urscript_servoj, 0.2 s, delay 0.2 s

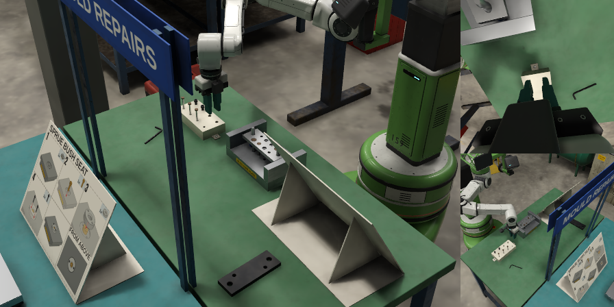R joints 63 100 -96 121 95 -80 -36, 793 -96 984, 0 0 -100, 100 5 0, 22. Torso joints 403. Base. Camera 1597 1390 2103, -40 -68 -61, -85 52 -3
servoj([1.1039, 1.7389, -1.6784, 2.1037, 1.6652, -1.3895, -0.6359])
rq_move(195)
set_torso([0.403])
set_base([0.000, 0.000, 0.0000])

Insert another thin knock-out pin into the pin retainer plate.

servoj([1.1624, 1.7022, -1.7200, 1.9572, 1.6371, -1.3818, -0.8385])
set_base([0.000, 0.000, -0.0002])
